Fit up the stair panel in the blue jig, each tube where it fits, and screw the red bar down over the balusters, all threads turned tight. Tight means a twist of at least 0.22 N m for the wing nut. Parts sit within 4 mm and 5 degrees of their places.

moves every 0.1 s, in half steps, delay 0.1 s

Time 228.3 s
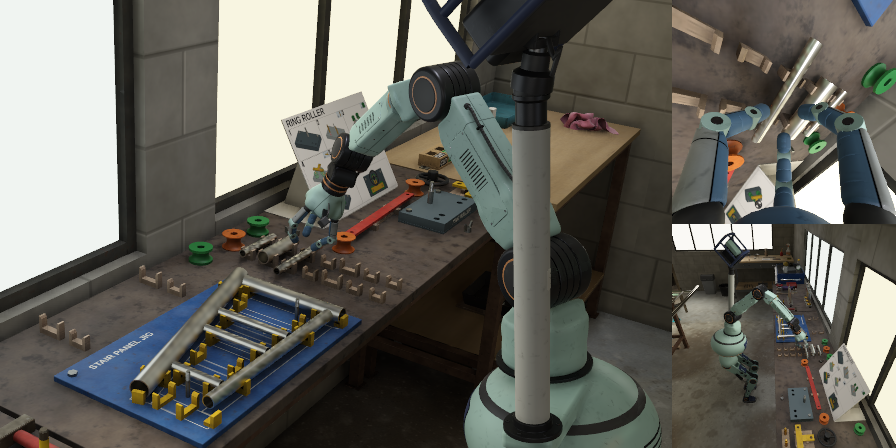C522 R497701718465591521421459546037t500473647i523514646m477513647e556594646

R495518504503502499500
R489534508
R484544510502500501500
R484544510
R487538507
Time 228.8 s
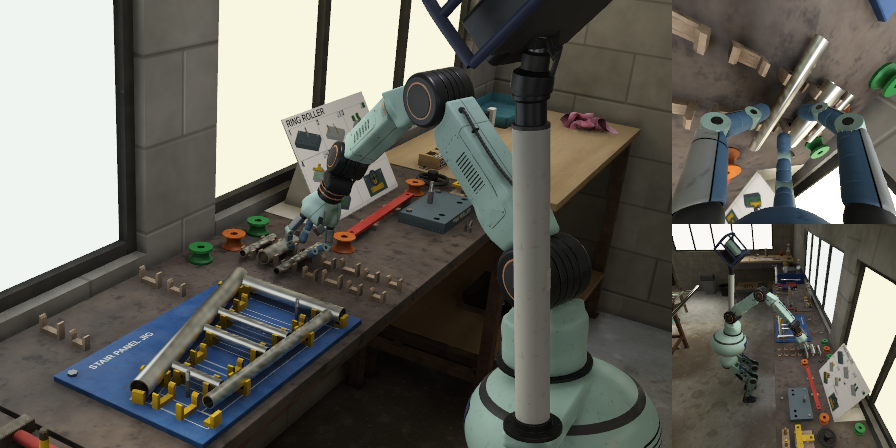C522 R495707720465591522422458546037t500473647i523514646m477513647e554598648

R488526505
R494512504
hold
R500500500
hold
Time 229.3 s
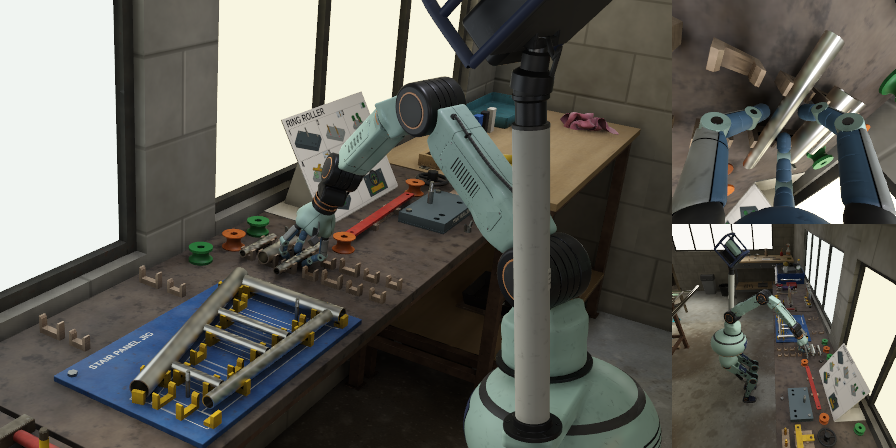C522 R492713721464591522422458546037t500473647i523514646m477513647e551603651

Rt500506500i496497500m505497500
Rt500512500i490494500m510494500
hold
Rt500502498i498498498m503499498
Rt500504496i497497496m504496496
Rt500507495i495495495m506494494
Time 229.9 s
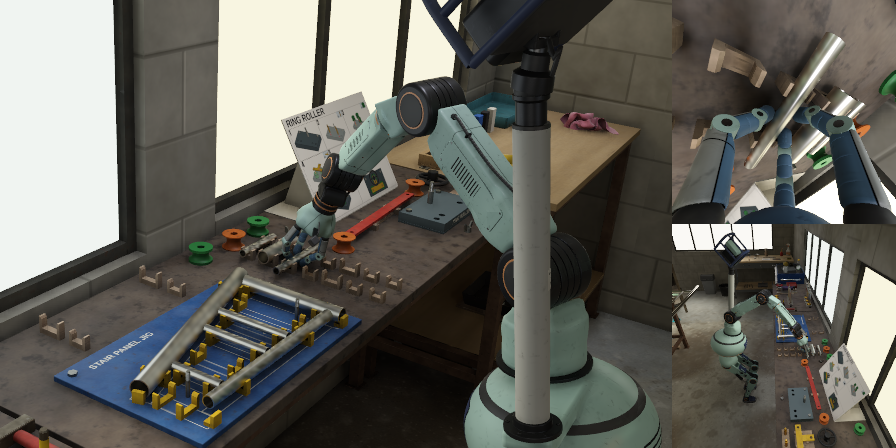C522 R492713721464591522422458546024t500479648i516511647m484511647e551603651

Rm505495496
Rt500510496i495495498m504494498
Ri497495499
Ri498495499m502495499
Rm502494498
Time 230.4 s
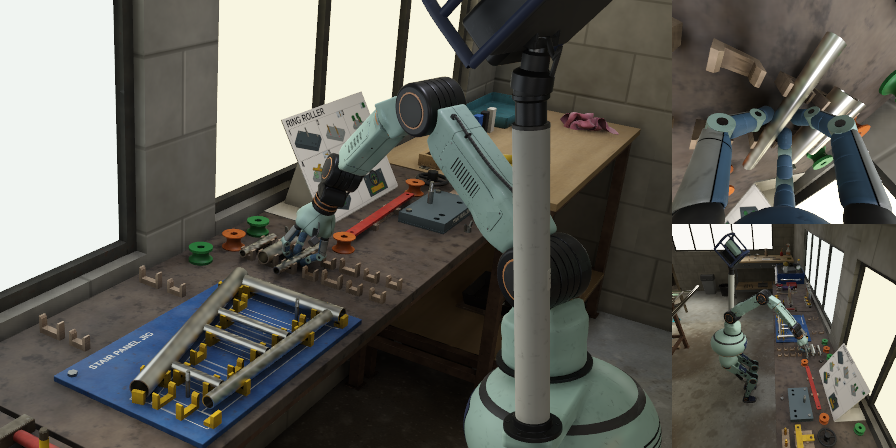C522 R492713721464591522422458546020t500479646i514509644m486509644e551603651

R500496500
R500480500
R501458498500498500500i499494498m502494498
R499438493502490501500
R499428484504480505500
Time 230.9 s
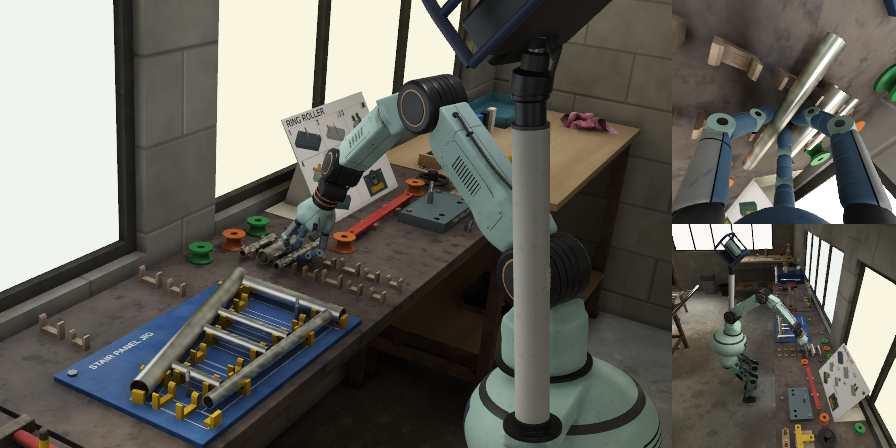C522 R492709721464591522421458545020t500479646i514509644m486509645e552600650

R496434469504472509500
R494448454503466511500m501493498
R492462446503464511500
R492474442503466508500i500494499
R492482440503466508500
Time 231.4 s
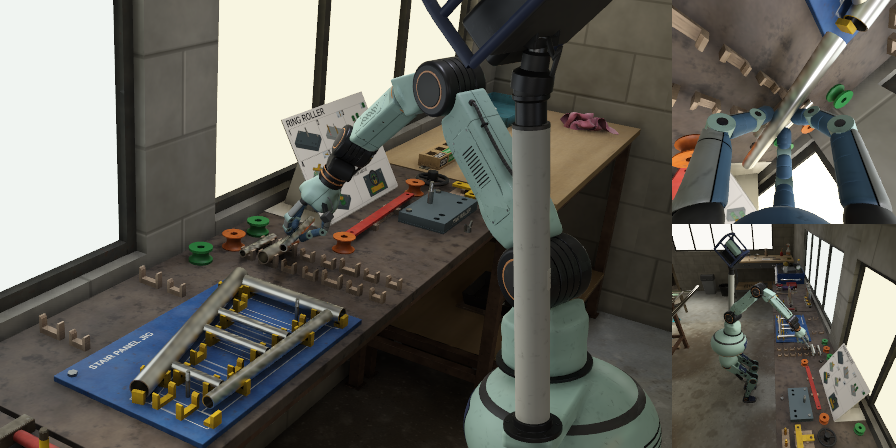C522 R491693711453587515416451522020t500478646i514509644m486508645e558590642

R492488440500464509500
R492490442501464507500
R490494441500462504500
R490496441499462502500i500494499m500494499
R490498441499464502500
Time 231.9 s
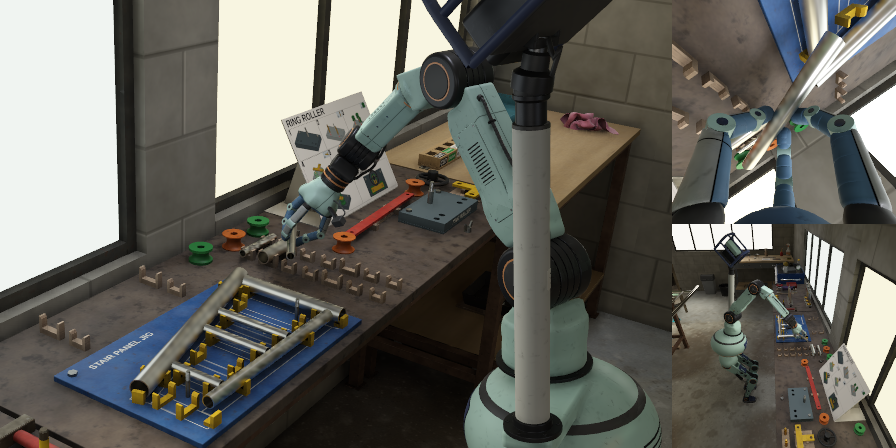C522 R488690694445584499417445493021t500478646i515509645m486508645e560585638

R490498441498464499500
R490500441500464496500
R489500443501464494500
R490500441501464494500
R491500439502464492500
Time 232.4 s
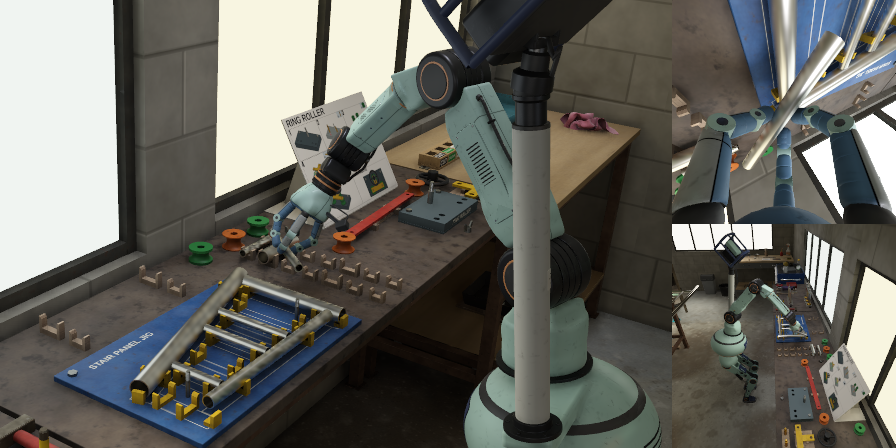C522 R485690680450585483422447468021t500478646i515508645m485508645e558585635

R490502441505466491500
R488502440505466489500
R487504437508466488500
R487508437508466488500
R487514437508466488500
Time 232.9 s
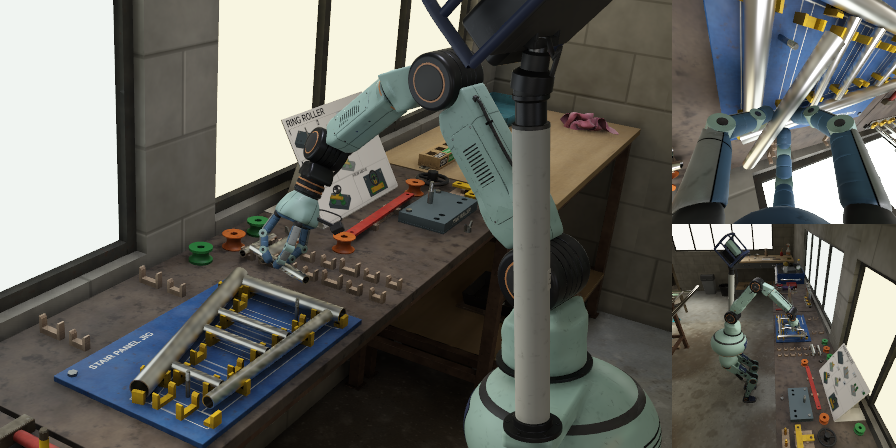C522 R483691661467590472434456439021t500478646i515508645m485508645e553584630

R488526440510466489500
R491536448509470491500
R496542469505480494500
R499540488501490498500
R501522498500496500500
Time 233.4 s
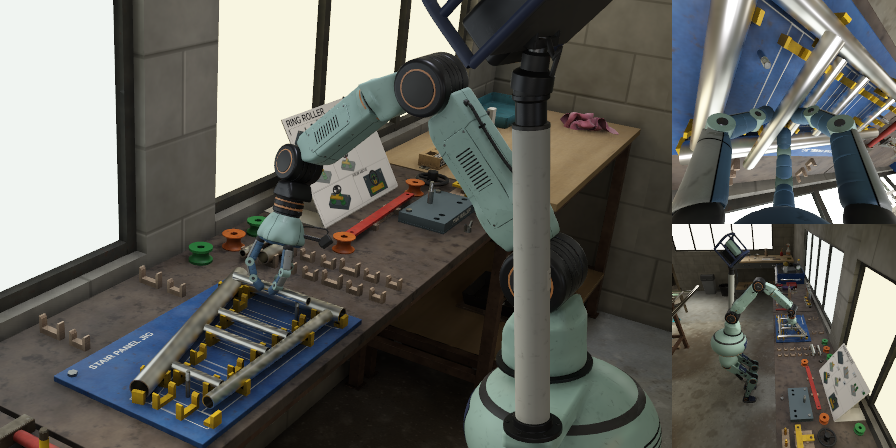C522 R480699647483594472450467420021t500478646i515508645m485508645e547587626

hold
hold
hold
R499500502
R499510502502500501500
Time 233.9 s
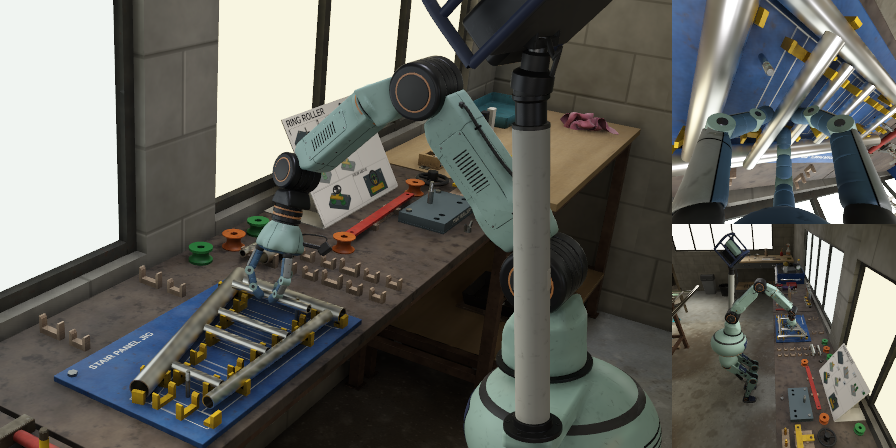C522 R480702647483594472452467419021t500478646i515508645m485508645e545588627

R499526502504500502500
R500534500
R500532500
R500524500
hold
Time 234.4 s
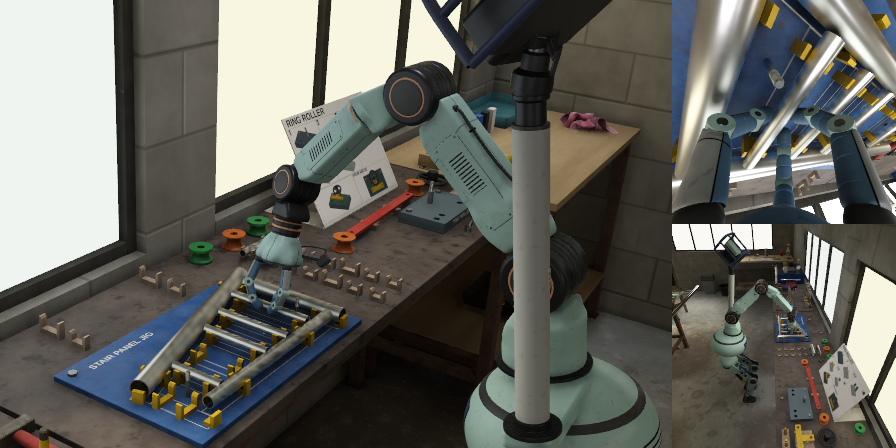C522 R480709647483595473452468418021t500478646i515508645m485508645e543591628

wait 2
R500500500t500508497i499496499m501496499
Rt500503499i500498500m500498500
Rt500499500i501501500m499500500
Rt500497500i503501500m497501500
Rt500497500i504502500m496502500
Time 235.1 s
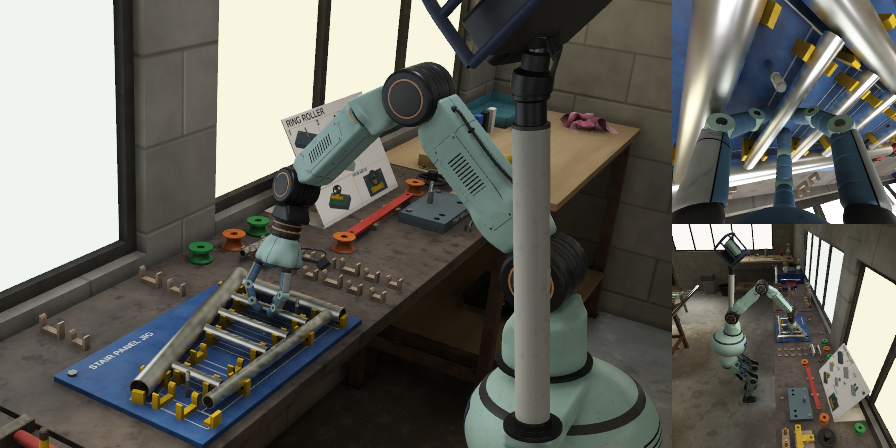C522 R480710647483595473452468418023t500476647i515509645m485509645e543592628

hold
Ri503501500m497502500
Ri503502501m496502501
Ri503502501
Ri503502501m497502501
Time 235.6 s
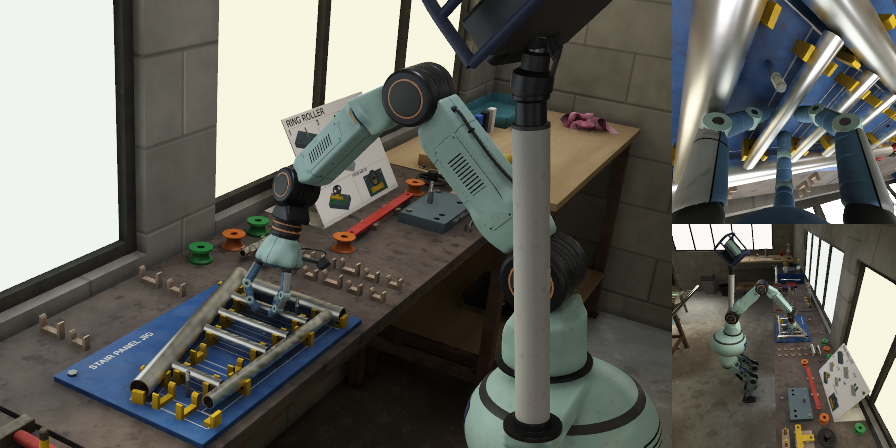C522 R480710647483595473452468418032t500474647i520511645m480512646e543592628

Ri502501501
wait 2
R505476507t500491500i509505500m491505500
R507450517499502502500
R504436531494512508500t500492500i507504500
R501436543487522512500
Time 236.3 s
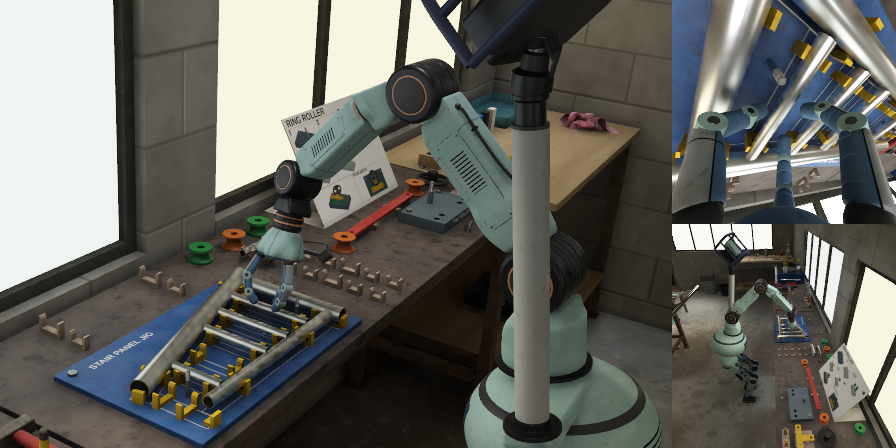C522 R481705649482595473452468419048t500468647i528516646m473516646e545589628

R492448554483528516500
R483464559482530518500
R478478561482530518500
R476486560484530519500
R474490559486530520500
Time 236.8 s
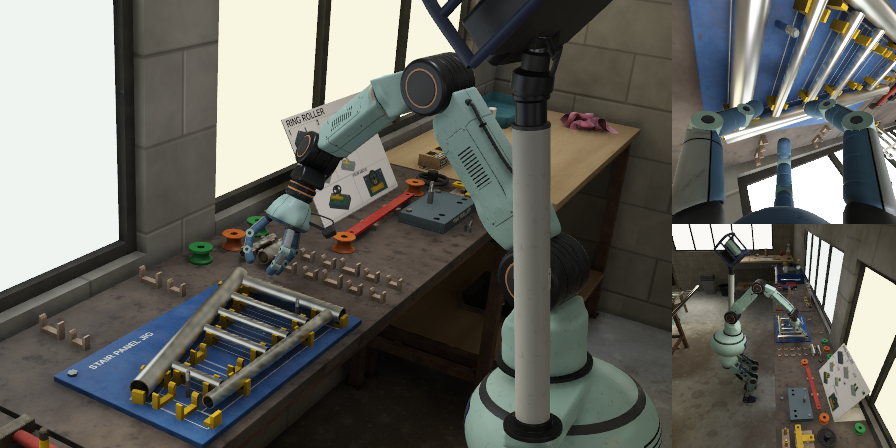C522 R478692663462586467440449438055t500464647i530517647m469518646e551588634

R474494559488530519500
R472498560491532518500
R472502560493536519500
R473502562494538517500
R477502562496536512500
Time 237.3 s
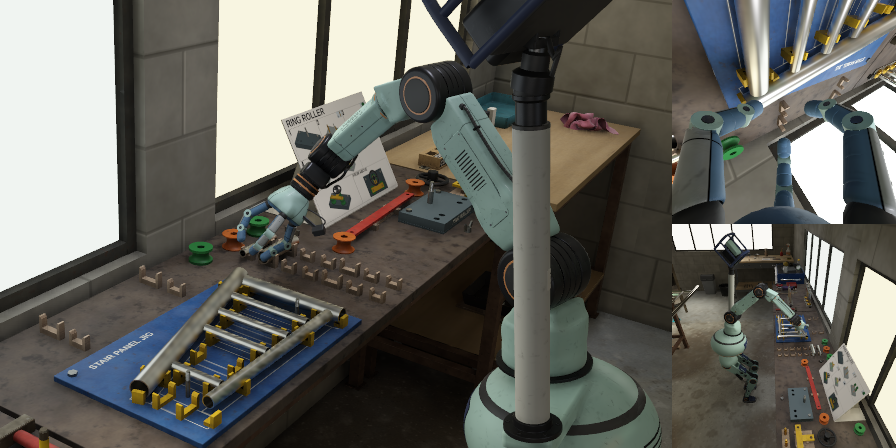C522 R470690679438574473435433464055t500464647i530517647m469518646e551593641

R482500567498538508500
R487500570499540506500
R497500568499538502500
R508500567499538497500
R523500566499540493500
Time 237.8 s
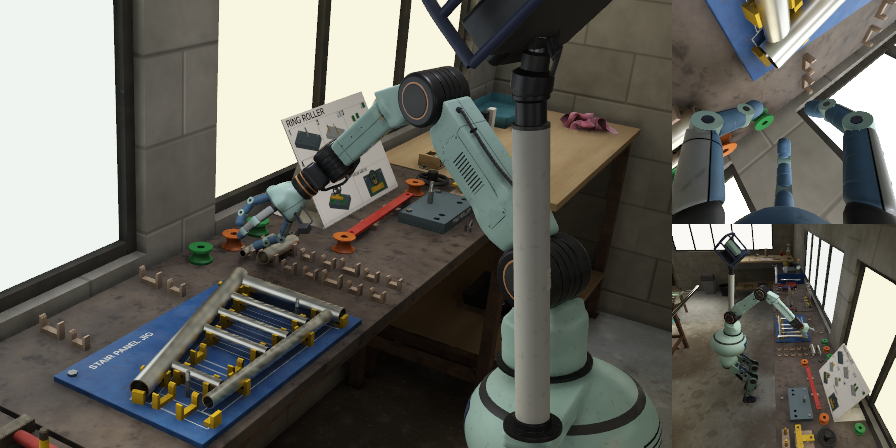C522 R465690698428569495432428489055t500464647i530517647m469518646e552596645

R535500558499538488500
R547498549498536486500
R554500543497536485500
R558502541493534483500
R557506543491534482500
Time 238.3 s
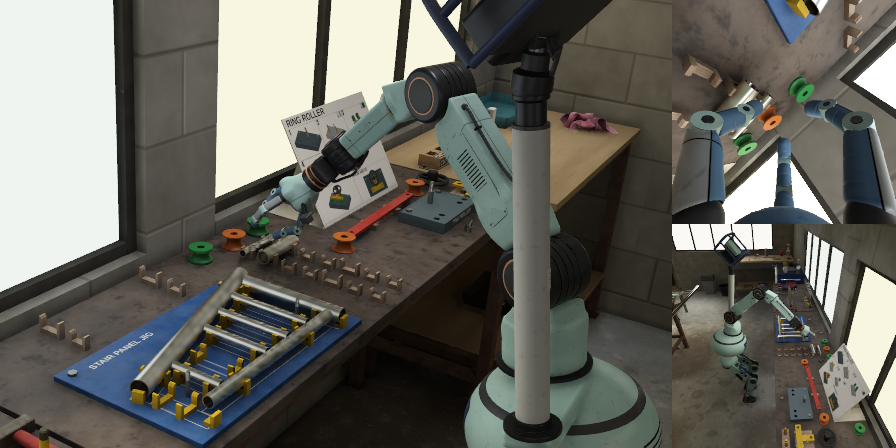C522 R476691714437576517426435516055t500464647i530517647m469518646e555594644

R551518544491532482500
R542530546490530484500
R516538535494522490500
R494540520496514495500
R489526508
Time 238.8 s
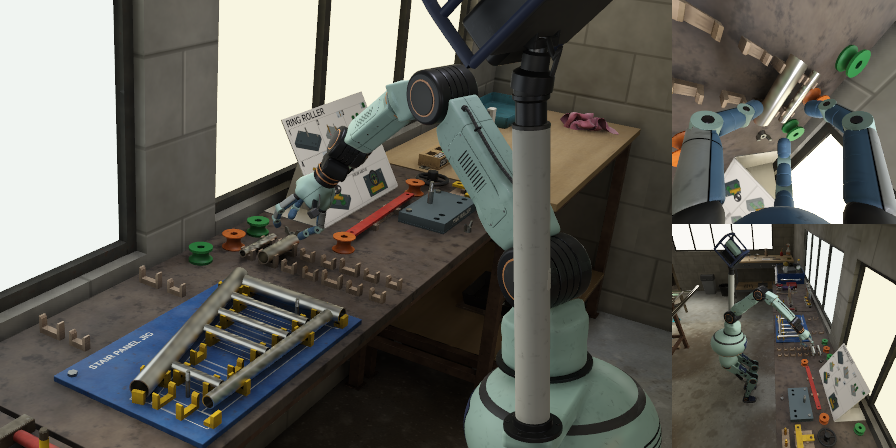C522 R488696725454585526426447541055t500464647i530517647m469518646e555597648

hold
hold
R501500498
R500504500
R493518505502500501500
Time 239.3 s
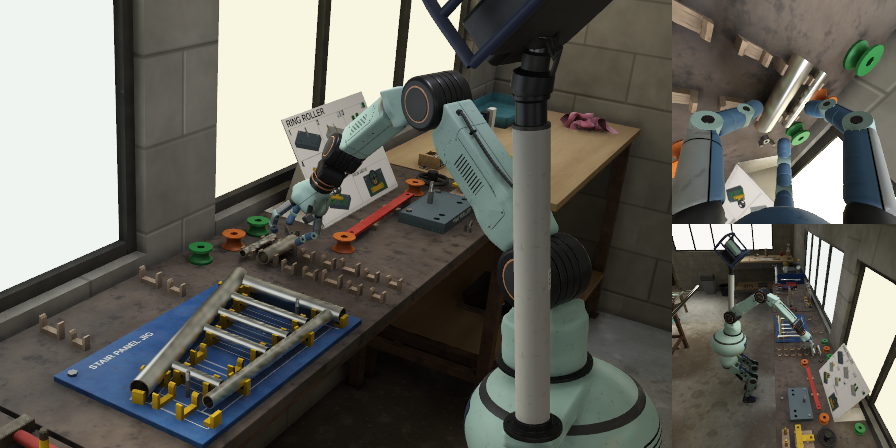C522 R486700726455586526426448544055t500464647i530517647m469518646e553599649

R488532510504498502500
R482542513
R479540514502500501500
R482534509
R488522505
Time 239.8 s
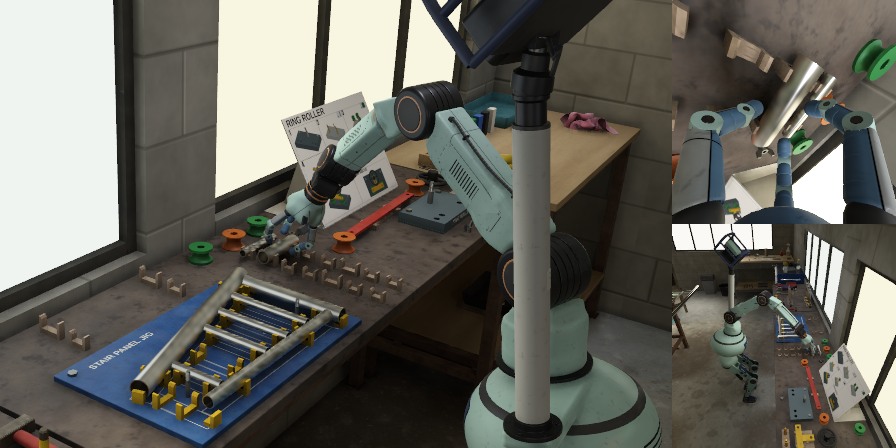C522 R483708729455585527426447542055t500464647i530517647m469518646e550606653

R494512504
hold
hold
R497504501m499500501
hold
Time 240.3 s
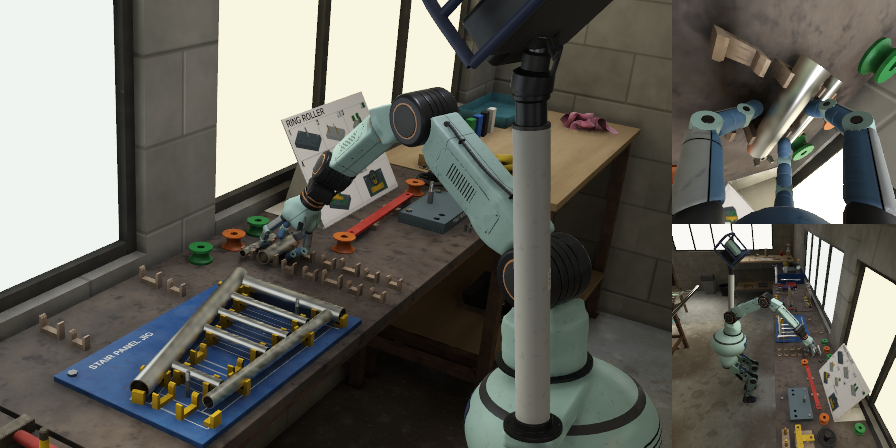C522 R481711730454585528427447542054t500464647i530518647m470518646e549609654

hold
hold
Rt500512500i490494500m509494501
hold
Rt500505500i496498500m505496500
Rt500503498i497497498m505496498
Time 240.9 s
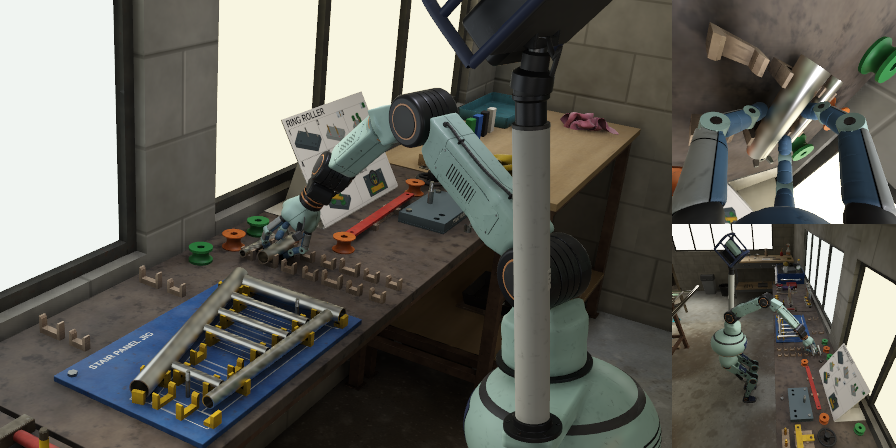C522 R481711730454585528427447542044t500471648i524515647m473517648e549609654

Rt500508496i492493495m510492495
Rt500512494i487491493m515489492
Rt500512495m513489493
Rt500513496i489491495m512488494
Rm507492497
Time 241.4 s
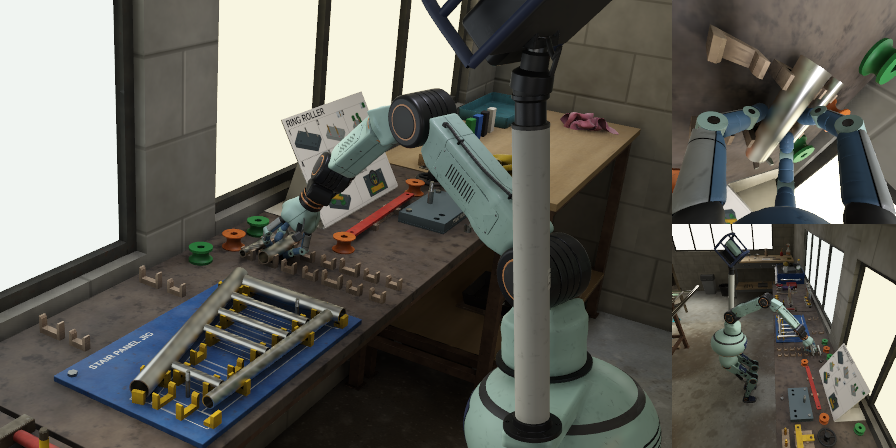C522 R481711730454585527427447542033t500471646i517514644m482514643e549609654

hold
hold
R500478500
R499456497
R496430487503494504500
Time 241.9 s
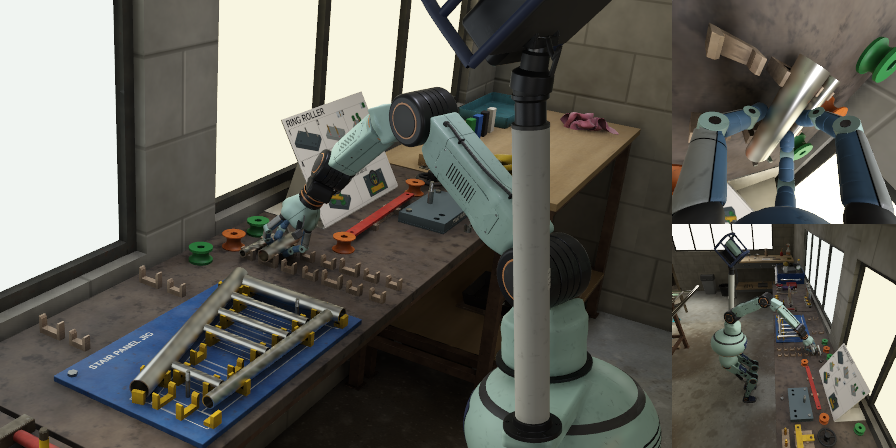C522 R481709730454585527427447542031t500471647i515514643m484514644e549609654

R490420470504486506500
R481428445505480512500
R472450423508478515500
R468468414509478518500
R469482415507478517500
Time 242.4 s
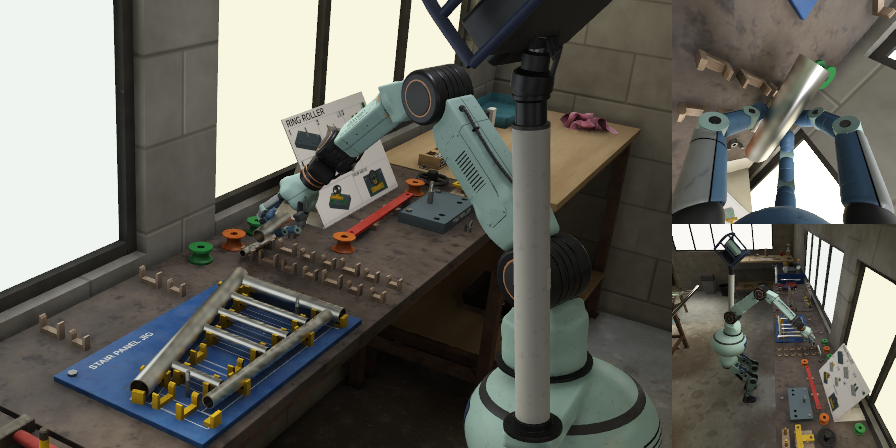C522 R475692716443578524427438528031t500471647i515513643m485514643e553595645

R471492416507478517500
R469496412506476519500
R466498408504474518500
R464498403504470518500
R466500404503470517500
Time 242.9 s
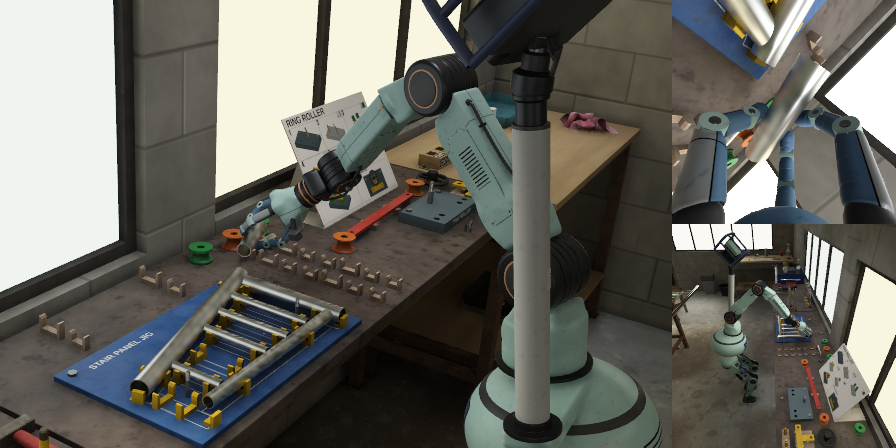C522 R466690691426566513434425508030t500471647i515513643m485513643e553589637

R466500404502470514500
R467500402501470512500
R470500400500470509500
R473500399499468506500
R478500399498468504500
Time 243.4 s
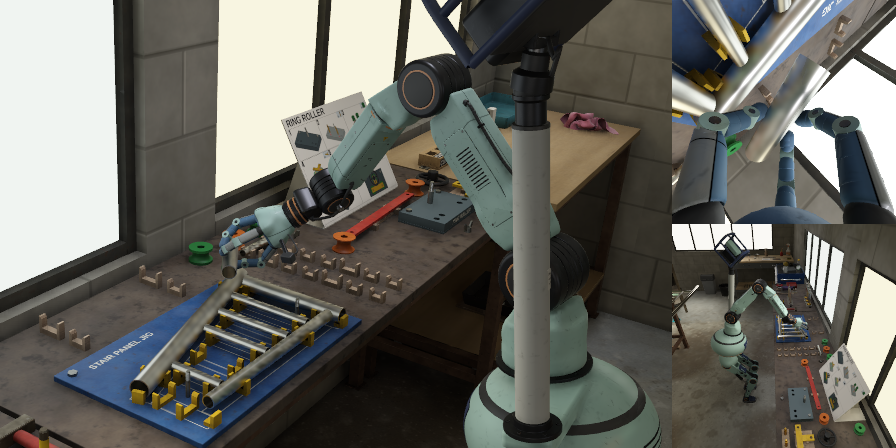C522 R457690664419558493443418490030t500471647i515513643m485513643e549588632

R480500398498468499500
R482498399500470496500
R485498398502470492500
R488498397503470490500
R490498396505470487500
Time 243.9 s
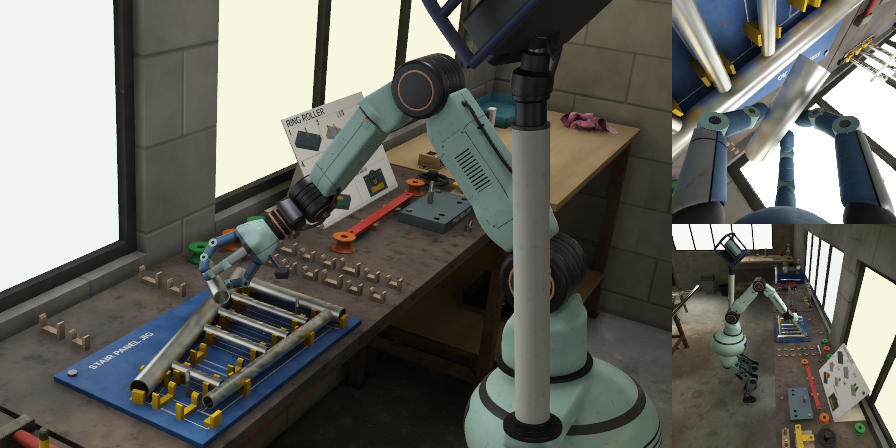C522 R452690635426560471446420473030t500471647i515513643m485513643e546587625

R493498395508470484500
R496496394509470482500
R496498394511472483500
R494498394514472482500
R495496392514472480500
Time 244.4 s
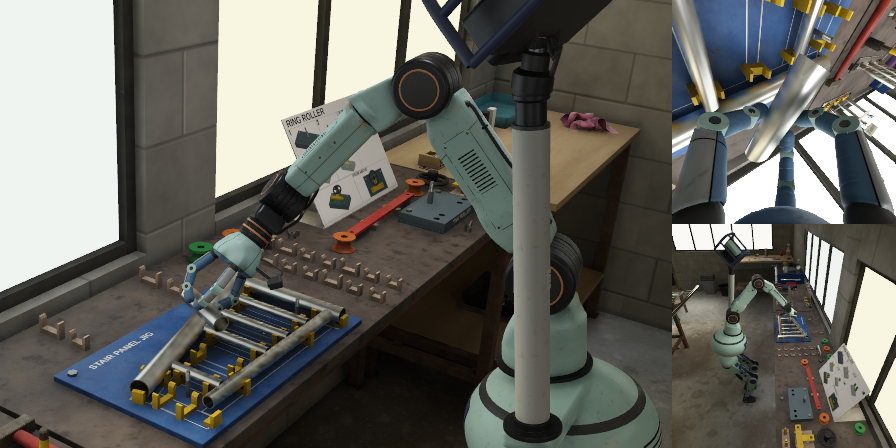C522 R451690606446573459444432452030t500471647i515513643m485513643e544584614

R496498393514474480500
R496500393516474481500
R496504393518474482500
R496510394517476484500
R497520409515480488500
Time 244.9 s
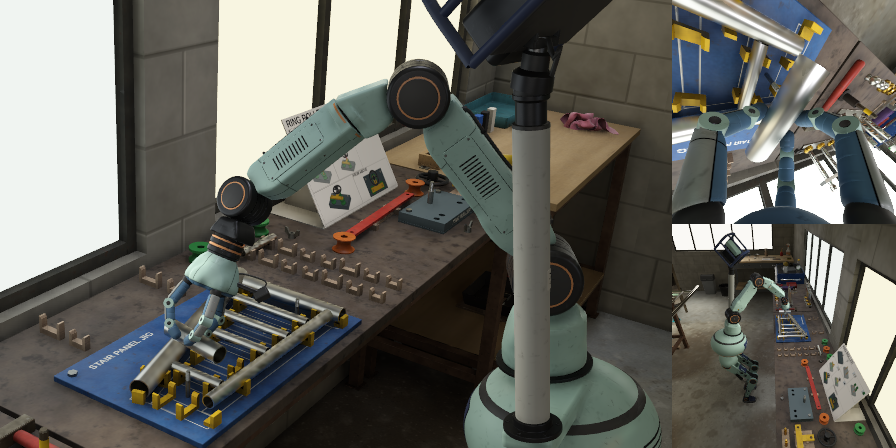C522 R450691577469587462449451430030t500471647i515513643m485513643e539585601

R497528427512484490500
R499536457505490494500
R500538482501494498500
R499522497500498500500
R500506500
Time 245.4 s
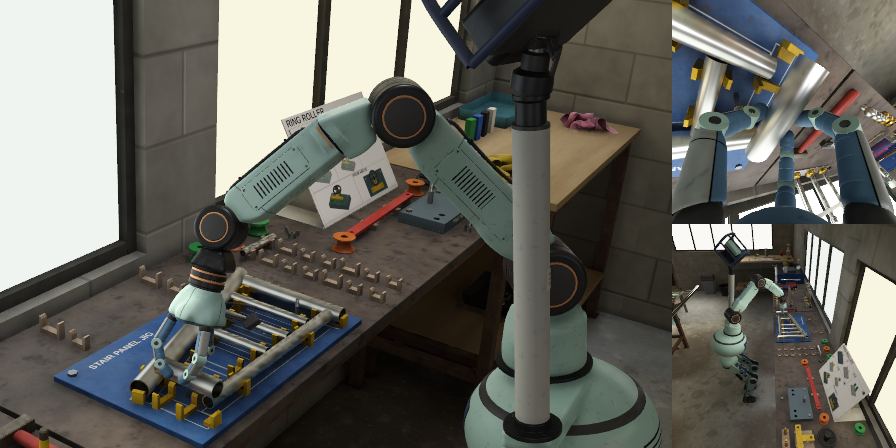C522 R450700564479591465454459421030t500471647i515513643m485513643e532591593

hold
hold
R495508502498498508500
R490520502495498513500
R494524504497498510500
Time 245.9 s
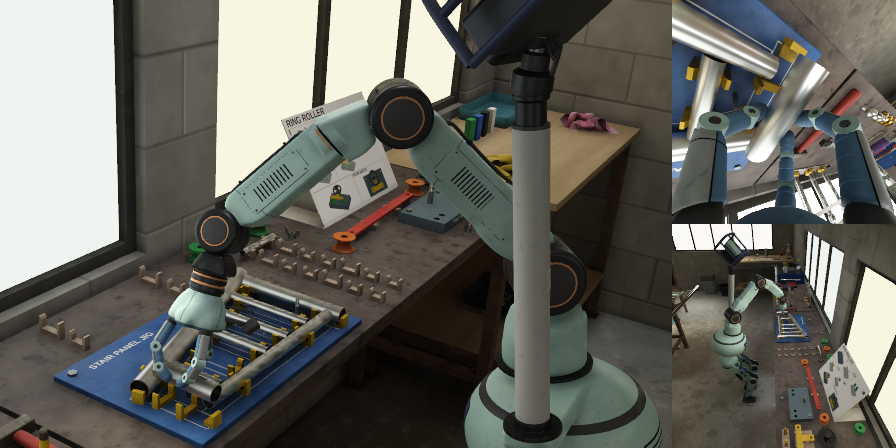C522 R449701564476590464456457421030t500471647i515513643m485513643e532591593

R499520502
R503518499
R503520499
R502516501498500499500
R502512501496500495500
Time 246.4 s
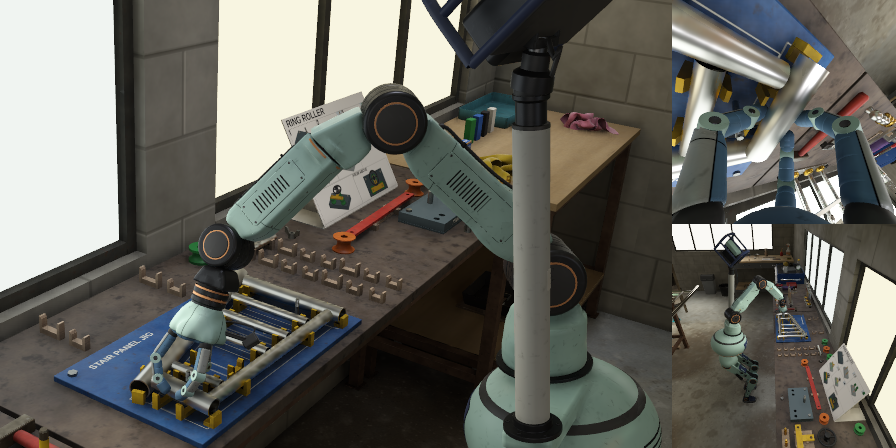C522 R448707564474589463458455421030t500471647i515513643m485513643e529594594

R500510500496500494500
R499508502496500494500
Rt500514495m504492497
R500502500
hold
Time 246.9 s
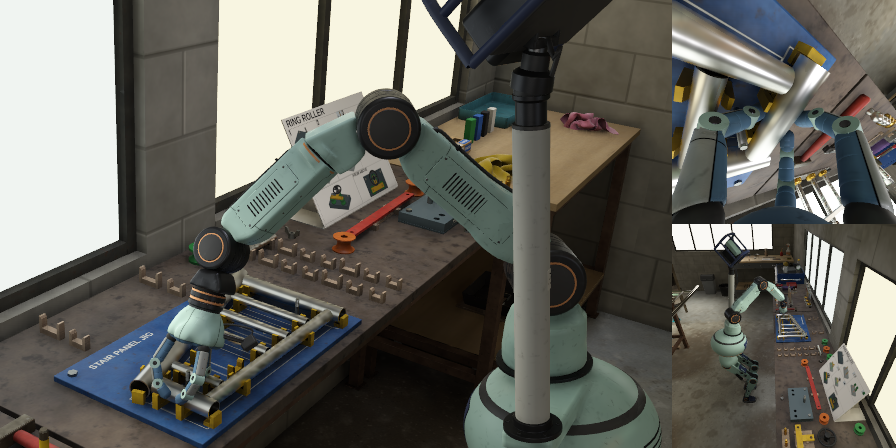C522 R448709564477589461456454423030t500471647i514513643m485513643e527596595

Ri497492498
Rt500511496i497495499m503494498
Rt500504499i499498500m501498500
Rt500499500i501501500m499501500
Rt500497500i503501500m497502500
Rt500495500i505502501m496502500
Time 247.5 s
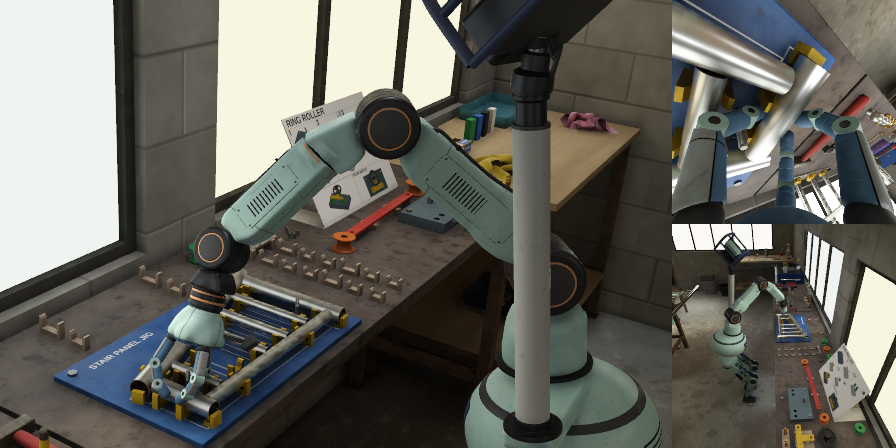C522 R448709564477589461456454423032t500469647i514514643m484514644e527596595

Rt500496499i512503502m490503501
Rt500496499i515504504m490502502
Ri517504504m492501502
Rt500497500m495501502
Ri503500501m497500501
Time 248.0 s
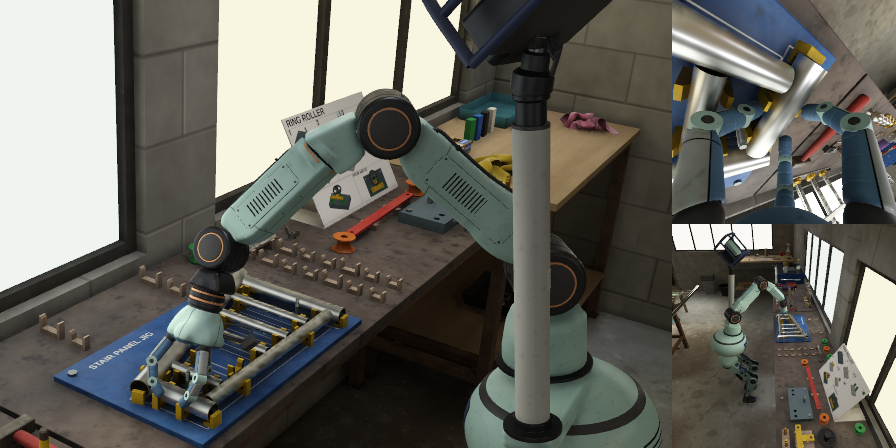C522 R448709564477589461456455422047t500466646i525517645m475517645e527596594

Ri498499500
hold
hold
R506480510t500503501i495498500m504498500
R513456522500502500500
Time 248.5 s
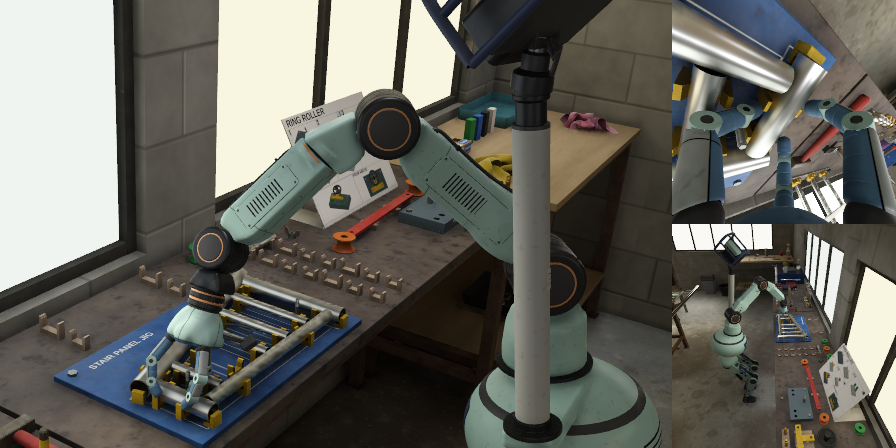C522 R448709564477589461456455422053t500465646i531517647m471517646e527596594

R515436546500510500500t500504500i495498500
R514434565500518500500t500506500i495497500m503498500
R509444583499522502500t500503499i497498499
R504460597499522502500t500507498i492495497m508495497
R500476606500524500500t500502499i497498499m502498499
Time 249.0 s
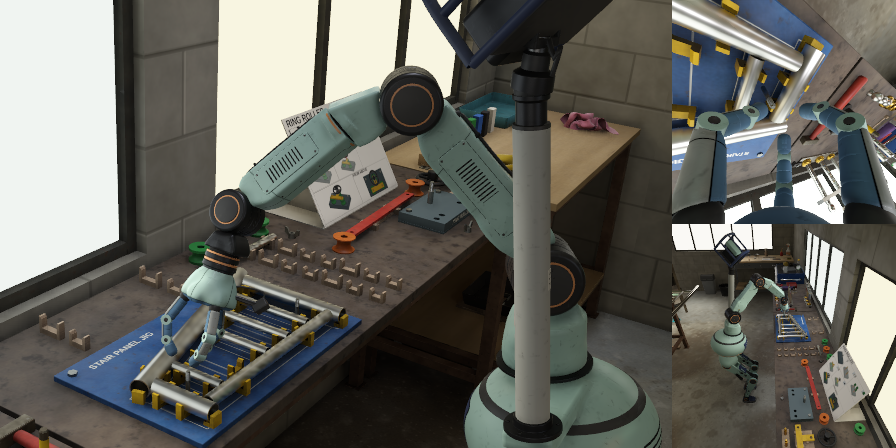C522 R452694578472589464448454428040t500471647i524514647m476514646e537586600

R498486605500526500500t500506499i493496498m507496498
R495492607500528500500t500499501i501500501m499500501
R494496609499530502500t500504499i496497499m505497499
R492500608501530503500t500498501i505503502m495503502
R494502605502528501500t500498501
